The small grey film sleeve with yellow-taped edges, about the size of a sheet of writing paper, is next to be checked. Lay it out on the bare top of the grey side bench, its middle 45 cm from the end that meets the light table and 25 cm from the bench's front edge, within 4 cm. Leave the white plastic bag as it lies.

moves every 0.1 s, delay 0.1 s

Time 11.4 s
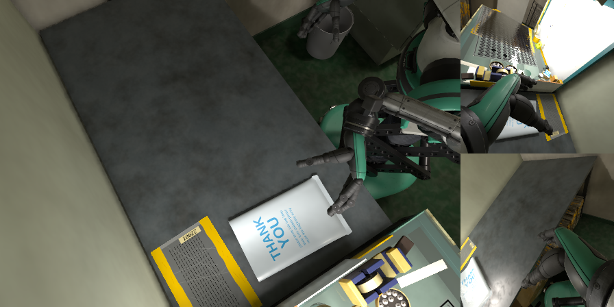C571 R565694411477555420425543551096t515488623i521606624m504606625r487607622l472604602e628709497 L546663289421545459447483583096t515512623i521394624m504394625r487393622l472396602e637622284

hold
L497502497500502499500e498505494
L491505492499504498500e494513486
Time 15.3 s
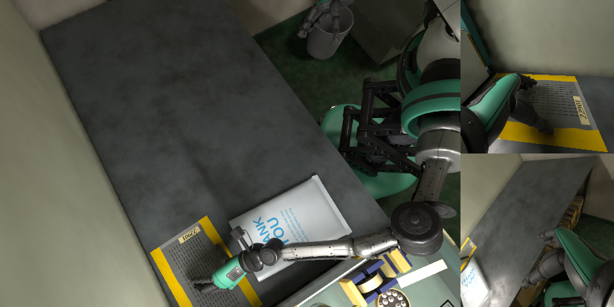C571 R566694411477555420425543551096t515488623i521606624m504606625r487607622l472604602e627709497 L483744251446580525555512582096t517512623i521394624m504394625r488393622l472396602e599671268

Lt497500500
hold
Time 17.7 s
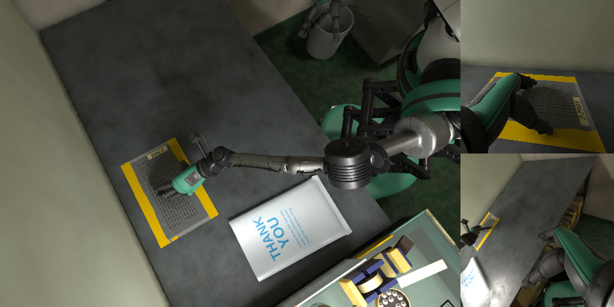C571 R566694411477555420425543551096t515488623i521606624m504606625r487607622l472604602e627709497 L455744319446579528559512580096t516512623i521394624m504394625r488393622l472396602e566666303

L537504528499500497500t497498500
L541504527498500497500t496497500r499503501
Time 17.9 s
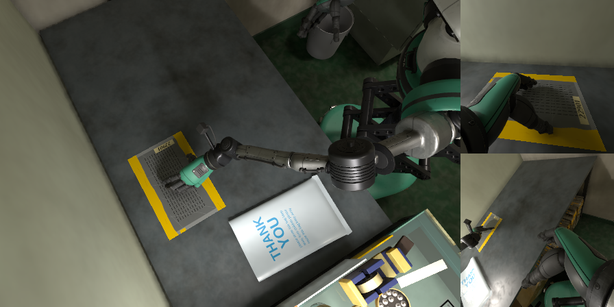C571 R566694412477555420425543551096t515488623i521606624m504606625r487607622l472604602e628709497 L463744326447580528559511580096t516511623i521394624m504394625r488393621l472396602e568662301

L543504526498500497500
L544505525499500497500t496498500
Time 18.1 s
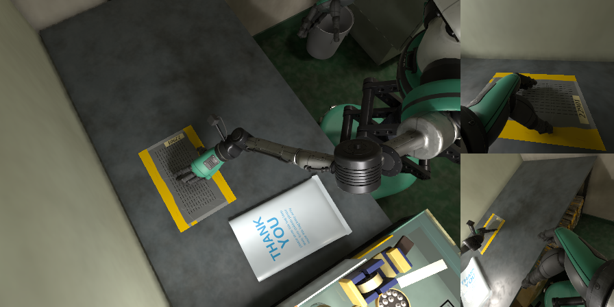C571 R566694411477555420425543551096t515488623i521606624m504606625r487607622l472604602e627709497 L472744331448581527559511580096t517509623i521394624m504394625r488393622l472396602e569660299

L545505525499500497500t495498500r499503501
L545505525498501497500r498503501
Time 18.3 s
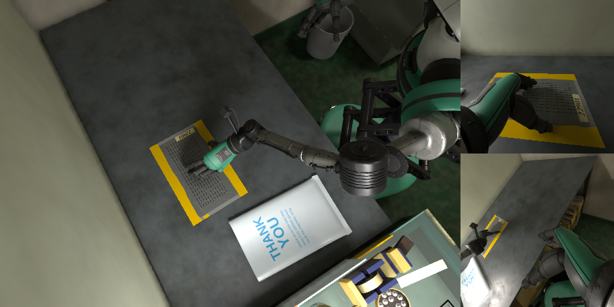C571 R566694411477555420425543551096t515488623i521606624m504606625r487607622l472604602e627709497 L481744336449582526558511580096t517507623i521394624m504394625r488393621l472396602e571657297

L544505525498501497500
L544505524499500496500
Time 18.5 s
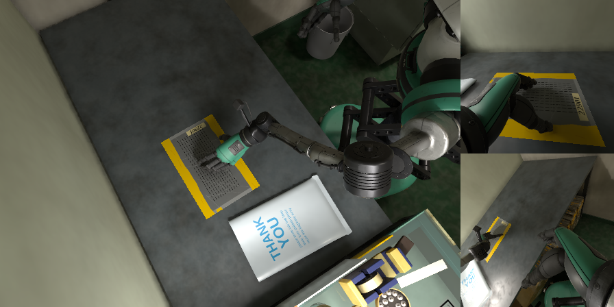C571 R566694411477555420425543551096t515488623i521606624m504606625r487607622l472604602e627709497 L491744342450583525559511580096t518506624i521394624m504394625r488392621l472396602e571656297

L544505524499500496500t493500500r499504501
L541505523
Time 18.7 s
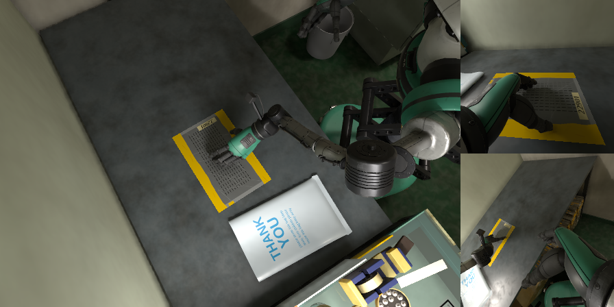C571 R566694411477555420425543551096t515488623i521606624m504606625r487607622l472604602e627709497 L500744347452584525559510580096t517506624i521394624m504394625r488392621l472396602e572654298

L535505519499501497500t493500500
L528505514498500497500r499505501
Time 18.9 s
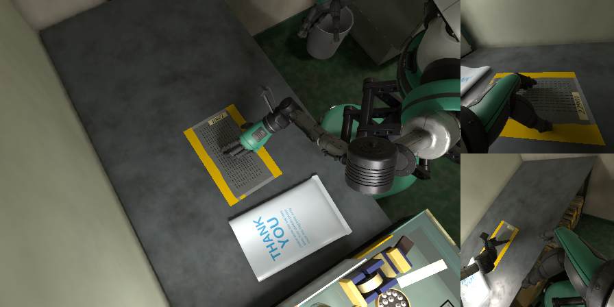C571 R566694411477555420425543551096t515488623i521606624m504606625r487607622l472604602e627709497 L508744351453585525559510580096t517506624i521394624m504394625r488392621l472396602e571653299

L521505510t493500499
L514505507
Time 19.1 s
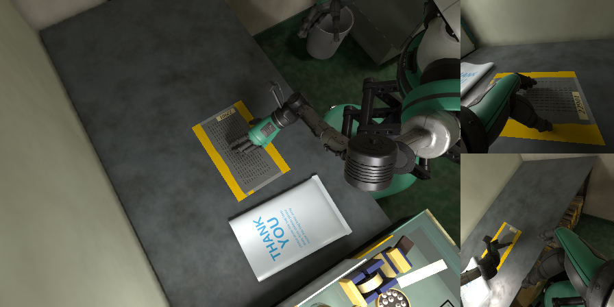C571 R566694411477555420425543551096t515488623i521606624m504606625r487607622l472604602e627709497 L514744354454585524559510580096t517506624i521394624m504394625r487393621l472396602e571653301

L507505503t492501499
Lt493500499
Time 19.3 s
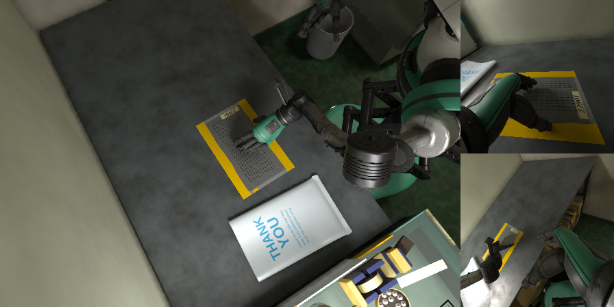C571 R566694411477555420425543551096t515488623i521606624m504606625r487607622l472604602e627709497 L516744355454585524559509580096t516506624i521394624m504394625r487393621l472396602e570653301

hold
hold
Lr499503502
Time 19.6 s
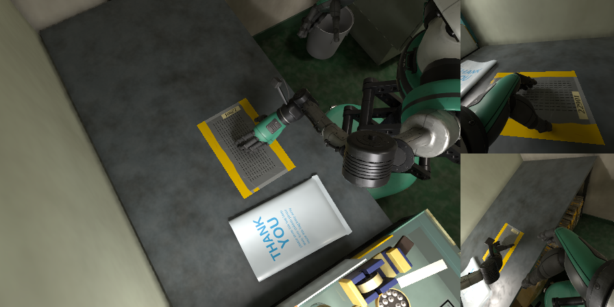C571 R566694411477555420425543551096t515488623i521606624m504606625r487607622l472604602e627709497 L516744355454586524559509580096t516506623i521394624m504394625r487393621l472396602e570652302

hold
L502502499
L501495499
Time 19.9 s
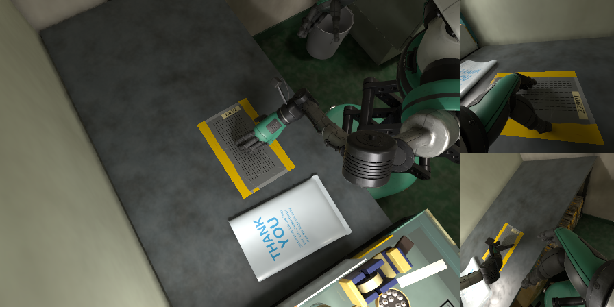C571 R566694412477555420425543551096t515488623i521606624m504606625r487607622l472604602e627709497 L516743355454586524559509580096t515506623i521394624m504394625r487393622l472396602e570652302

L501484500
L501471501t500501501r500500499
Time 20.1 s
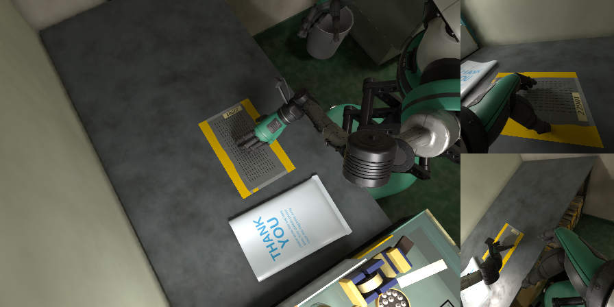C571 R565694411477555420426543551096t515488623i521606624m504606625r487607622l472604602e627709497 L516742355455586523559509580096t510506623i521394624m504394625r487396623l472396602e572651301

L502461503t504504501r501498499
L504456507t505504500r501497499
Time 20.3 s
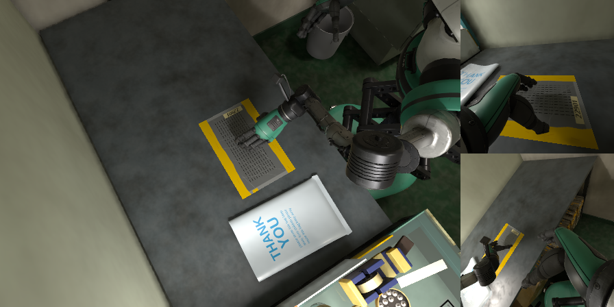C571 R565694411477555420425543551096t515488623i521606624m504606625r487607622l472604602e627709497 L516735356454586523559510580096t510507623i521394624m504394625r487396623l472396602e575647299

L505457512t504504499e512482495
L506463516e507487500
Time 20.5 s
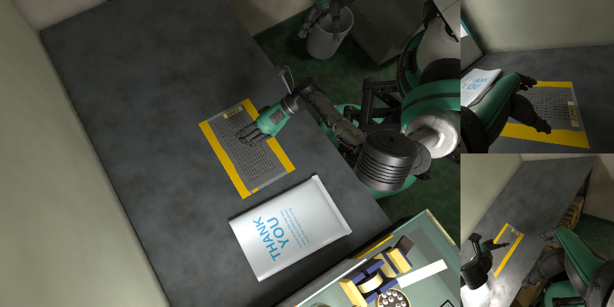C571 R566694411477555420425543551096t515488623i521606624m504606625r487607622l472604602e628709497 L517725358454586523559510580096t514511623i521394624m504394625r487394622l472396602e577643298

L506472517t501501500e501496501
L505482514e498501501
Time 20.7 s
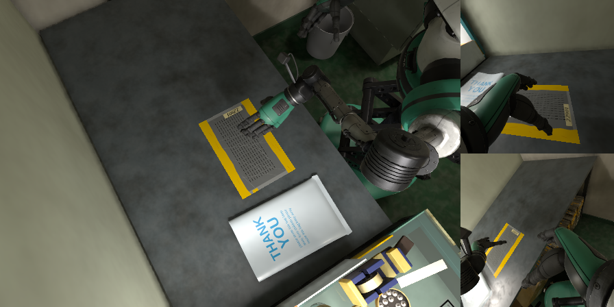C571 R566694411477555420425543551096t515488623i521606624m504606625r487607622l472604602e628709497 L519717361454586523559510580096t515512623i521394624m504394625r487393622l472396602e578642298

L502490509e498501501
L501496504
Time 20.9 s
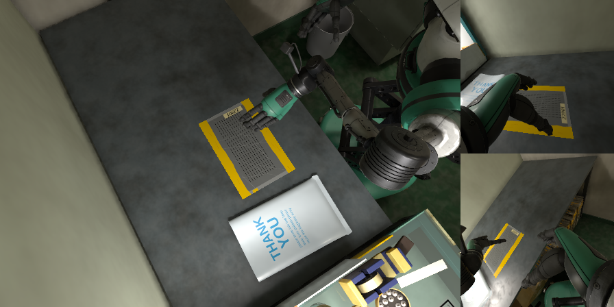C571 R565694411477555420425543551096t515488623i521606624m504606625r487607622l472604602e628709497 L520714364454586523559510580096t515512623i521394624m504394625r487393622l472396602e577642299

hold
hold
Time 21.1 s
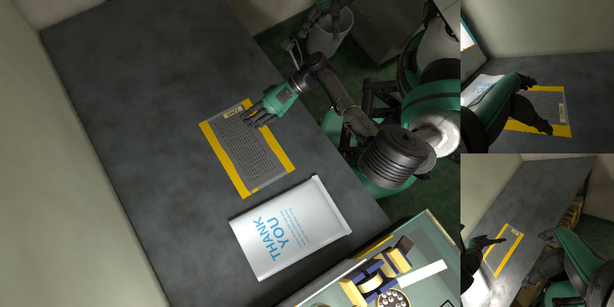C571 R565694411477555420425543551096t515488623i521606624m504606625r487607622l472604602e627709497 L520714364455586523559510580096t515512623i521394624m504394625r487393622l472396602e577642299

hold
hold
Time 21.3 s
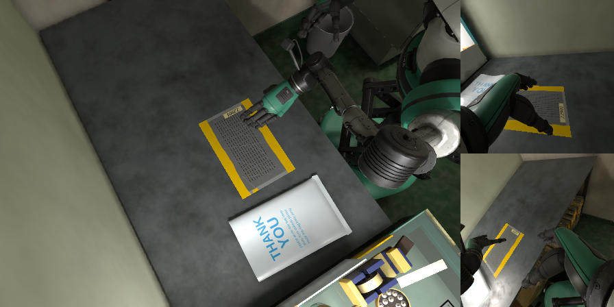C571 R565694411477555420425543551096t515488623i521606624m504606625r487607622l472604602e627709497 L520714364454586523559510580096t515512623i521394624m504394625r487393622l472396602e577642299

hold
hold
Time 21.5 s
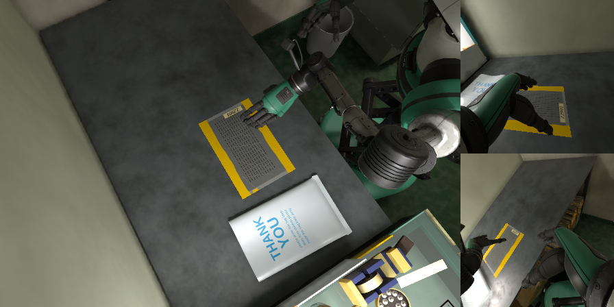C571 R565694411477555420425543551096t515488623i521606624m504606625r487607622l472604602e627709497 L520714364454586523559510580096t515512623i521394624m504394625r487393622l472396602e577642299

hold
hold
